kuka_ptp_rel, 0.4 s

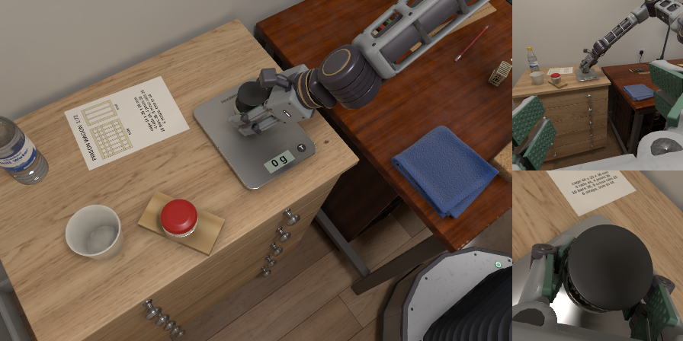R joints 21 115 -57 107 -131 36 92, 423 -772 865, 40 -54 -74, -81 -59 0, 62. L joints 46 31 -26 96 -55 81 -38, 537 51 1134, -26 -96 -13, -94 21 28, 112. Torso joints 279. Camera 708 -426 1536, -30 -31 -90, -82 57 7

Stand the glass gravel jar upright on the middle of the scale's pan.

R: PTP_REL {A1 -0.07, A2 -0.31, A3 0.04, A4 -0.35, A5 -0.04, A6 -0.04, A7 -0.12}
R: GRIP(52.1)
